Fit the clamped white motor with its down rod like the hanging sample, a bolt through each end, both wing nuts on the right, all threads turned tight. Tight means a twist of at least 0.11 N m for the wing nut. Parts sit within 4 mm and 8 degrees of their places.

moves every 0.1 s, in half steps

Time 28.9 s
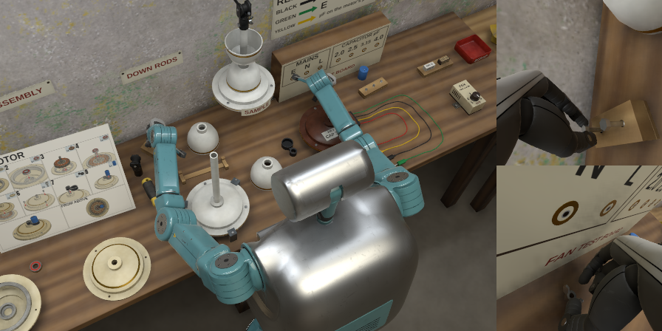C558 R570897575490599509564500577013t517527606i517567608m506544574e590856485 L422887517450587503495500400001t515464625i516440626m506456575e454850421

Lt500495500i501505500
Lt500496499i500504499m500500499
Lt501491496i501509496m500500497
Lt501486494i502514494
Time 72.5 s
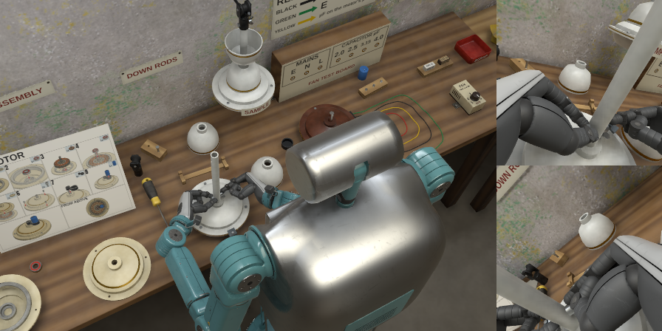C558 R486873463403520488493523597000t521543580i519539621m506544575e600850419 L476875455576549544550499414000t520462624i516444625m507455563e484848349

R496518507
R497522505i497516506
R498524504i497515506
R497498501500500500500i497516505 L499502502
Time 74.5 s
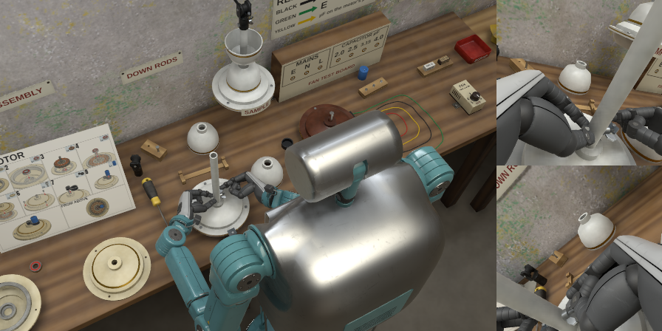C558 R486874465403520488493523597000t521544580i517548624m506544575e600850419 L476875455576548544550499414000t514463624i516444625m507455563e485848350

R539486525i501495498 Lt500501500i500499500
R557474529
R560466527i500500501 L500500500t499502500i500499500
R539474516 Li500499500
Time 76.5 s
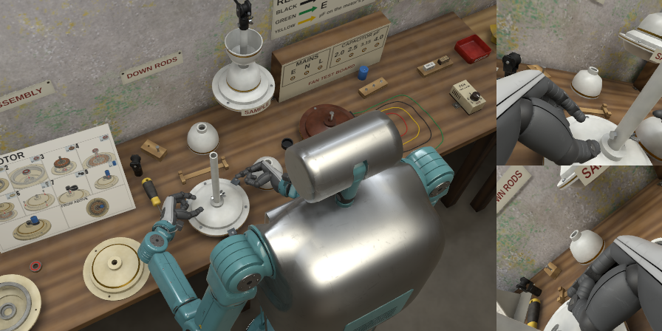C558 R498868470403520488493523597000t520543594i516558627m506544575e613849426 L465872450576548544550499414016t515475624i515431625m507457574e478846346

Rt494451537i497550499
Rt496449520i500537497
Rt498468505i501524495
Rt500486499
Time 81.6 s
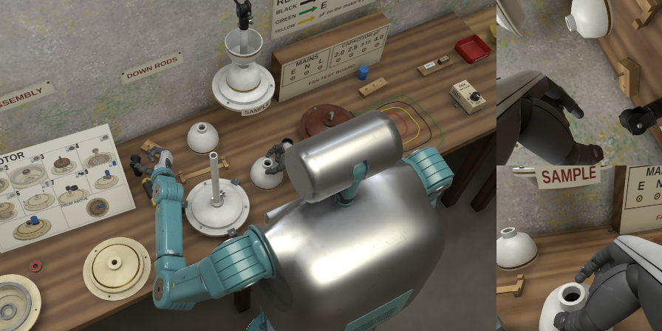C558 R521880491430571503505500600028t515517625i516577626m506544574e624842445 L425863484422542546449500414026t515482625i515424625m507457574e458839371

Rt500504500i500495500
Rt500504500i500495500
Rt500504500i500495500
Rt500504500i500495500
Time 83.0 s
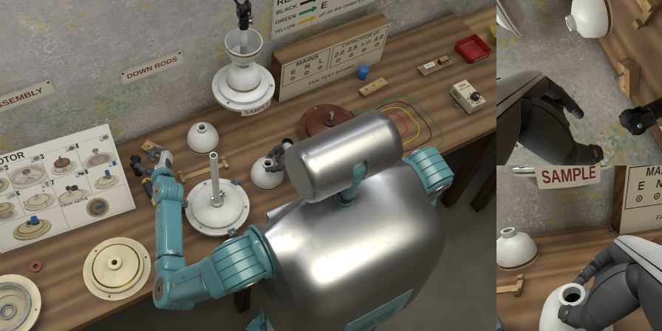C558 R521880491430571503505500600015t515525624i515567625m506544569e624842445 L425863484422542546449500414026t515482625i515424625m507457574e458839371

R502480501
R502470501m500500497e505492516
R500468500
R498472499
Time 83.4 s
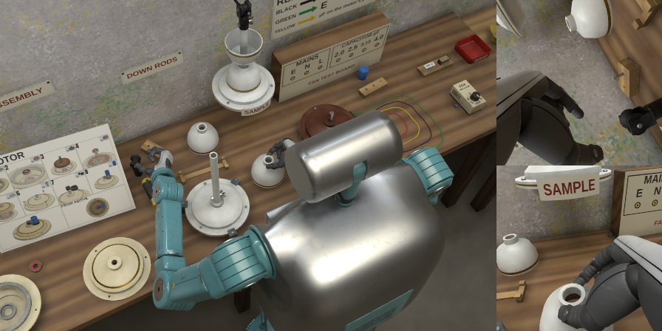C558 R521875491430571503505500600015t515525624i515567625m506544566e625841447 L425863484422542546449500414026t515482625i515424625m507457574e458839371

R501484498m500501497
R500494500
R500500500
hold
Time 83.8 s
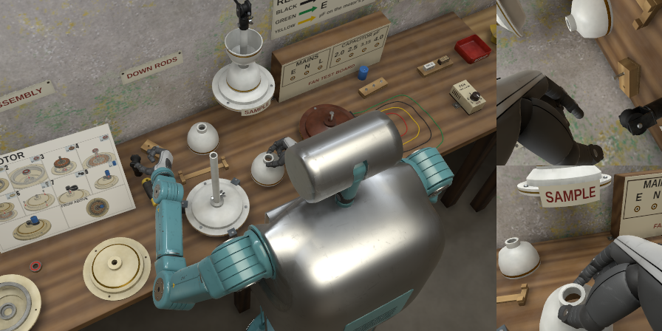C558 R521873491430571503505500600016t515525624i515567625m506545563e625841447 L425863484422542546449500414026t515482625i515424625m507457574e458839371

hold
R495480497
R488456496501498498500
R479426496
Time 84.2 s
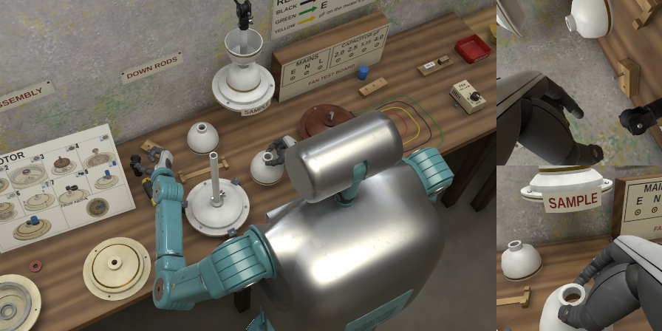C558 R520868490430571503504500600016t515525624i515567625m506545563e624840448 L425863484422542546449500414026t515482625i515424625m507457574e458839371

R474408493500496500500e474490534
R471398491502496501500e465488538
R472396490502496501500e455486540
R470396489500496500500e447486538
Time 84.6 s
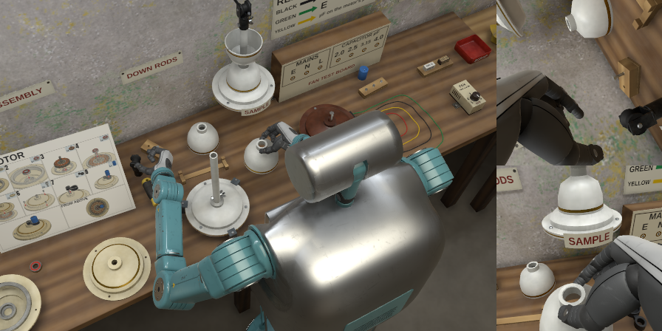C558 R514848489430571502502499600016t515525624i515567625m506545563e617838456 L425863484422542546449500414026t515482625i515424625m507457574e458839371

R469396491500494500500e439482538
R469396491500494500500e434478540
R467398490499494502500e431472541
R465398489501494503500e428468539
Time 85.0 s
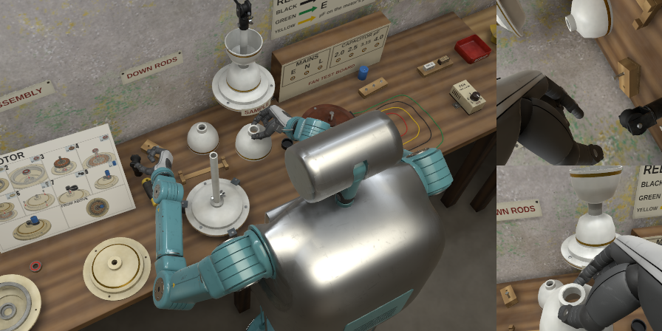C558 R508826486429571499498499600016t515525624i515567625m506545563e603834464 L425863484422542546449500414026t515482625i515424625m507457574e458839371

R464398491500492504500e427462536
R462400487500490504500e427454536
R459404483498488504500e438434549
R455408474499486506500e453414559
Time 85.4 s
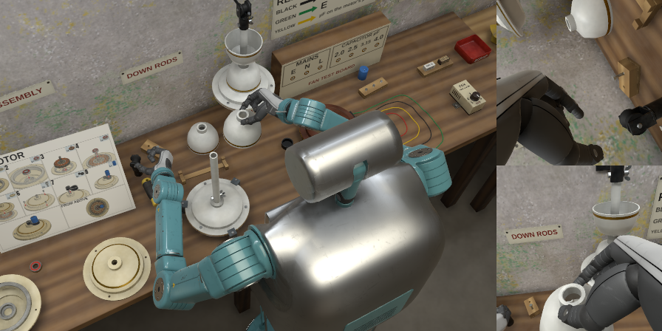C558 R499805483428569494491499600016t515525624i515567625m506545563e588823473 L425863484422542546449500414026t515482625i515424625m507457574e458839371

R452414466499484506500e462404559
R451430452500482504500e464404547
R450450436499482502500e465410533
R455482422501482498500e470424523
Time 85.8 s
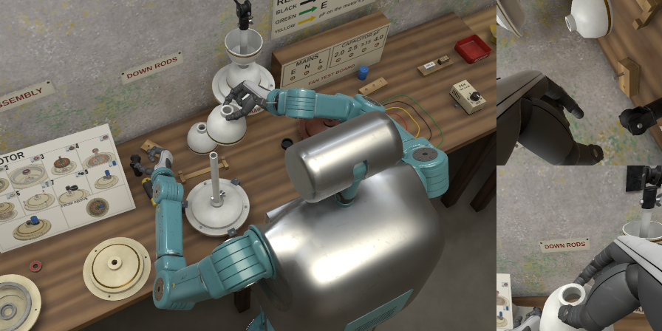C558 R489790473427567485479499598016t515525624i515567625m506545563e580804483 L425863484422542546449500414026t515482625i515424625m507457574e458839371

R461514419502482496500e476444512
R471548433502486496500e485484499
R481572454501492498500e497524489
R491582475501496498500e508542488
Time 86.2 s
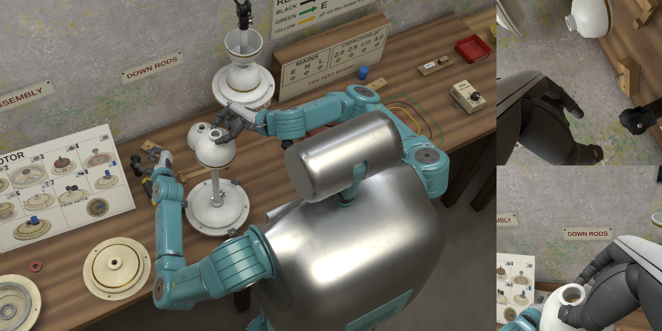C558 R483799459430569479470498595016t515525624i515567625m506545563e577799483 L425863484422542546449500414026t515482625i515424625m507457574e458838371

R497576489
R501560498500498500500
R500542500
R500520500
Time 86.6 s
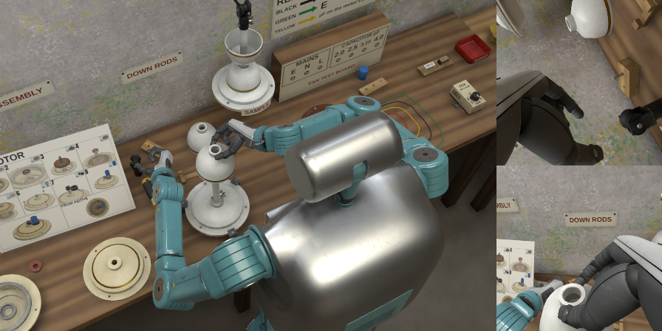C558 R482812458431569479469498595016t515525624i515567625m506545563e580807481 L425863484422542546449500414026t515482625i515424625m507457574e458839371

hold
hold
R499500502
R496500503499500497500
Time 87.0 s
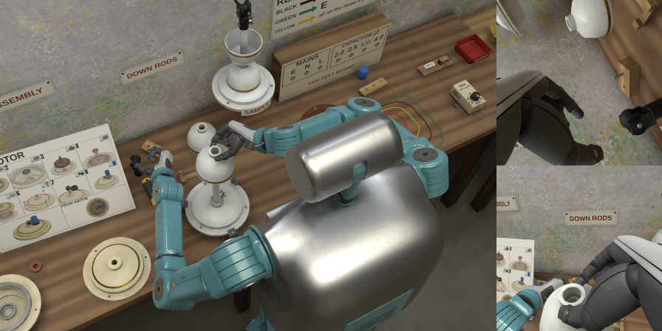C558 R482813458431569479469498595016t515525624i515567625m506545563e580807481 L425863484422542546449500414026t515482625i515424625m507457574e458839371

R492500503498500495500
R492504503
R495508502
R500512500
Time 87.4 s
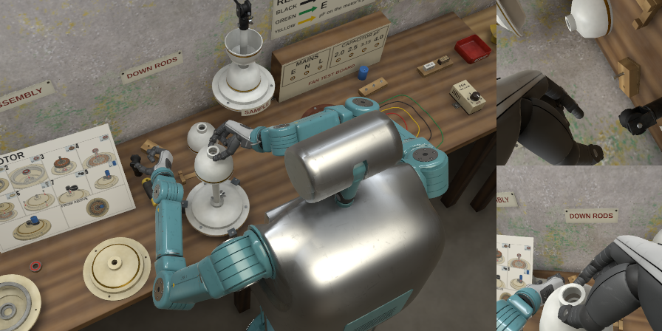C558 R481814458433571478469500595016t515525624i515567625m506545563e579807481 L425863484422542546449500414026t515482625i515424625m507457574e458839371

R500512500
R500512500
R499512502
R500512500
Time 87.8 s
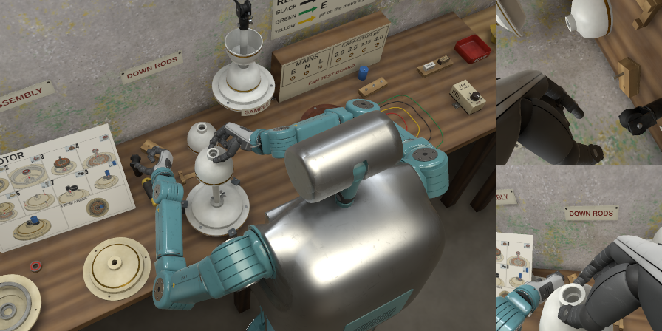C558 R481816458433571478469500595016t515525624i515567625m506545563e580808480 L425863484422542546449500414026t515482625i515424625m507457574e458839371

R500508500
hold
hold
R500504500501500498500
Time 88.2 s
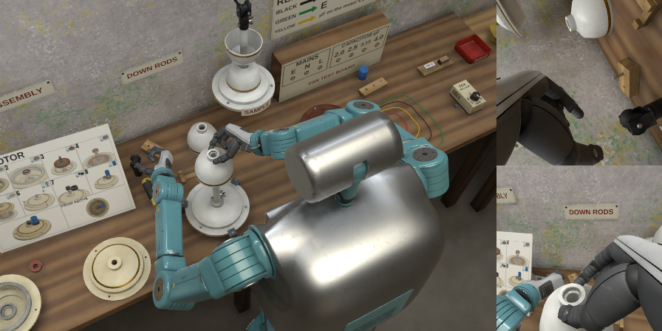C558 R481817458433571478469500595016t515525624i515567625m506545563e580809480 L425863484422542546449500414026t515482625i515424625m507457574e458839371

R500518500
R500538500e511514497
R500564500e518526491
R499582502e523536485
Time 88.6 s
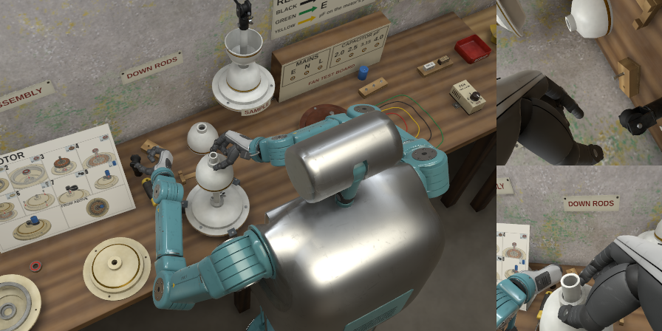C558 R481827458433571478469499595016t515525624i515567625m506545563e582812479 L425863484422542546449500414026t515482625i515424625m507457574e458839371

R499592502e524542481
R500594500e523540478
R500594500e521540477
R499592502e517536475
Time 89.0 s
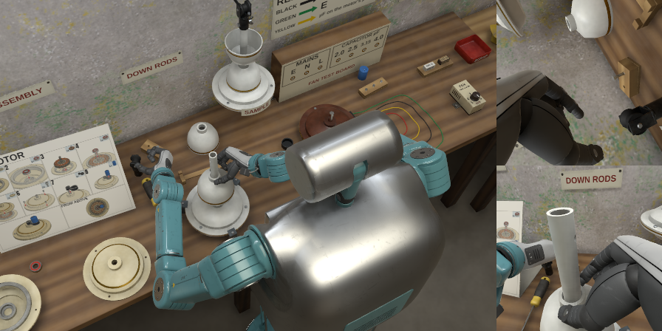C558 R480847458433571478468499595016t515525624i515567625m506545563e587820475 L425863484422542546449500414026t515482625i515424625m507457574e458838371

R499588502e515532476
R500576500e509528478
R500556500e506520485
R498536499e503512490
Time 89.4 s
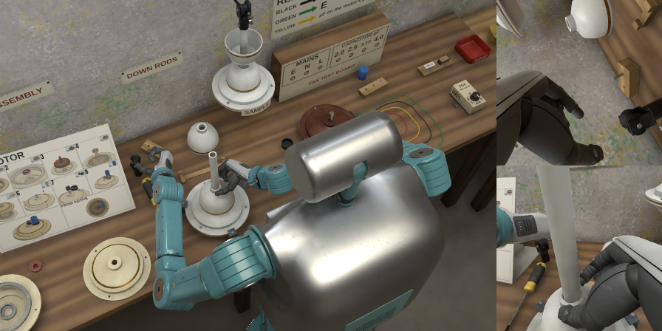C558 R480861458433571478468499595016t515525624i515567625m506545563e589826470 L425864484422542546449500414026t515482625i515424625m507457574e458839371

R499520502
R499510502
hold
R497502501
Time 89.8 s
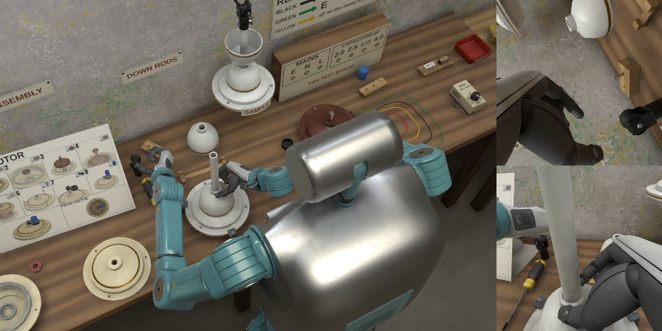C558 R480863458433571478468499595016t515524624i515566625m506545563e589827469 L425863484422542546449500414026t515482625i515424625m507457574e458839371

R497502501
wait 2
Rt500509498i501492498
Rt500500501i500499500
Rt500499500i500501500
Rt500499500i500502500
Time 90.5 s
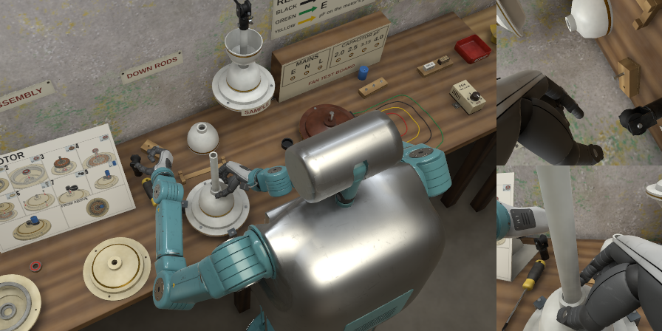C558 R480863459433571478469499595019t515522625i515568625m506545563e589827469 L425863484422542546449500414026t515482625i515424625m507457574e458839371

Rt500499499i500502500
Rt500498500i500503500
Rt500492500i500509500m500499504
Rt500489500i500512500m500498507
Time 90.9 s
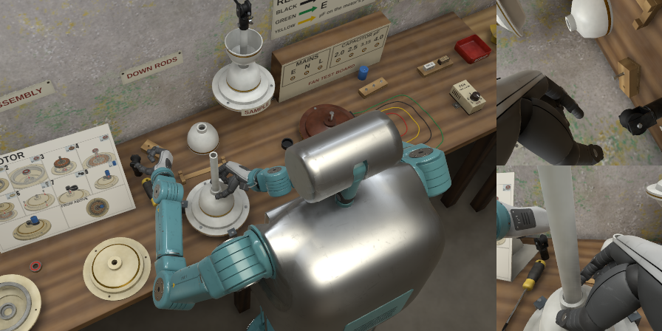C558 R480863459433571478469499595026t514517625i515574625m506544565e589827469 L425863484422542546449500414026t515482625i515424625m507457574e458839371

Rt500492500i500510500m500499509
Rt501496500
Rm500501504
hold
Rm500500502
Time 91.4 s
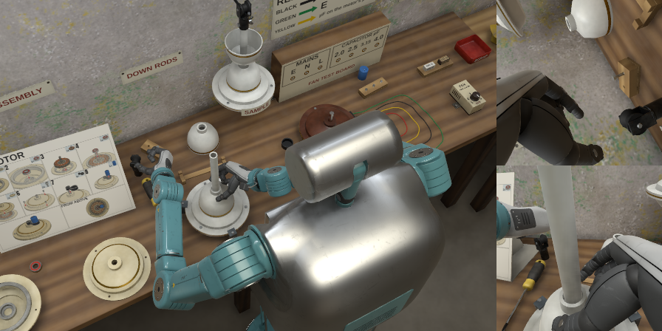C558 R480863459433571478469499595036t515511625i515582625m506543574e589827469 L425863484422542546449500414026t515482625i515424625m507457574e458839371

hold
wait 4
R504496502
R510490503
R519482507499502502500
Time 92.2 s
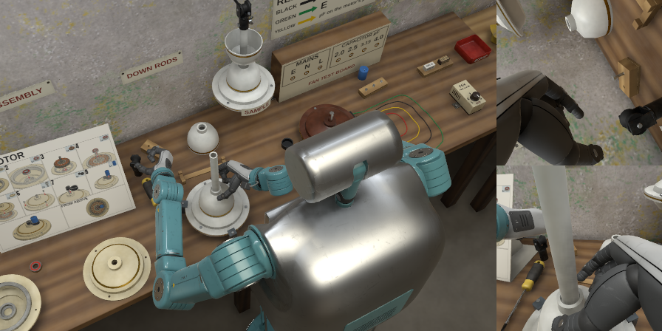C558 R481862459433571478469499595036t515511625i515582625m506543574e590827470 L425863484422542546449500414026t515482625i515424625m507457574e458839371

R528472510
R538474522498504508500
R545480535498508517500e562498510
R544494550494514529500
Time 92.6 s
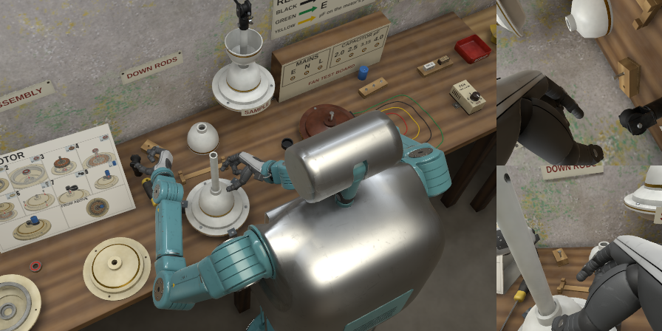C558 R489857465426564481473498596036t515511625i515582625m506543574e599826472 L425863484422542546449500414026t515482625i515424625m507457574e458839371

R538506565492518537500
R529516578491524543500t500501500i501498500
R519512584492526546500t500507500i501493500m500500499
R507504582493526544500t500502500i501498500m500501500e516556425
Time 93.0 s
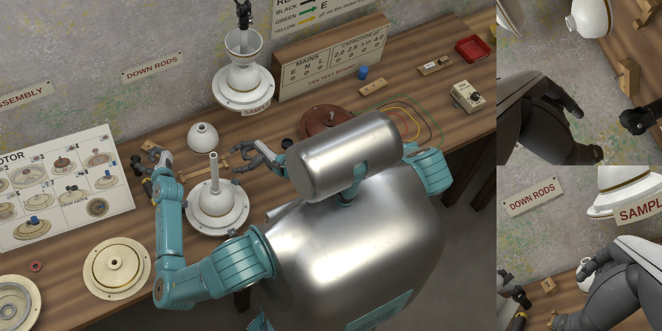C558 R494858482408538491490499600031t515514625i515578625m506543574e612833465 L425863484422542546449500414026t515482625i515424625m507457574e458839371

R501494577497524541500i500501500e492562410
R500490561498520535500e480554413
R501490541499516524500e478536434
R500492522502510514500m500499500e481520459
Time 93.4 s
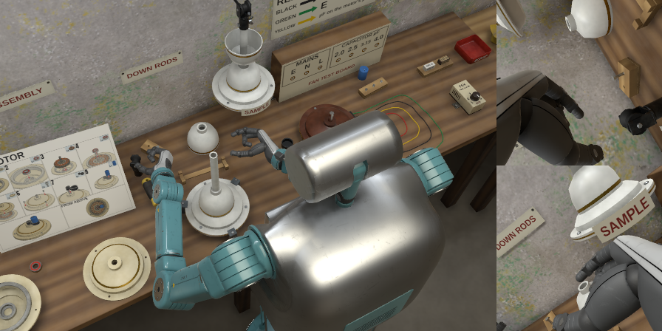C558 R494855493402517503503500600033t515514625i515580625m506544574e609843449 L425863484422542546449500414026t515482625i515424625m507457574e458839371

R500496509e490510479
hold
hold
hold
R498504499e494512481 L500504500
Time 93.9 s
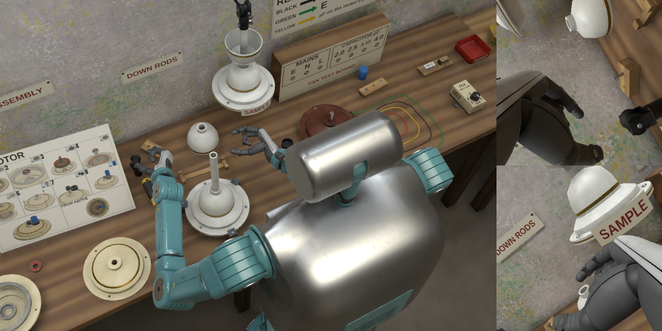C558 R494855494401516504504499600033t515513625i515580625m506543574e608844446 L425863484422542546449500414026t515482625i515424625m507457574e458839371

R498518499e481536445 L500518500e494512499
R500534500498500499500e472558424 L500536500e489526499
R500548500e467564424 L498548499e489538499
R499556502e467560438 L500556500e494544499
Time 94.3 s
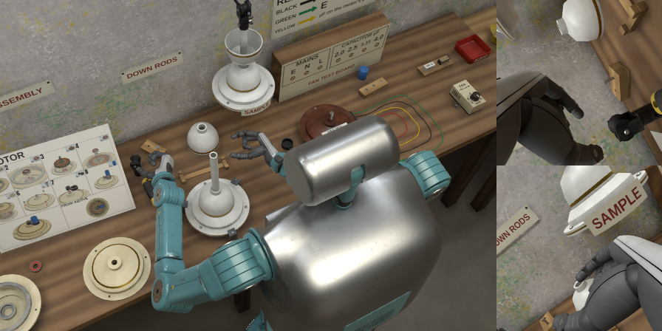C558 R494862494401516504504500600033t515513625i515580625m506543574e603854433 L425870484422542546449500414026t515482625i515424625m507457574e457844370

R501554503e475552458 L500552500e496544500
R502544501e483548473 L500546500e494542499
R501540498e486546479 L500540500e491540500
R498538499e488544480 L500538500e491540500
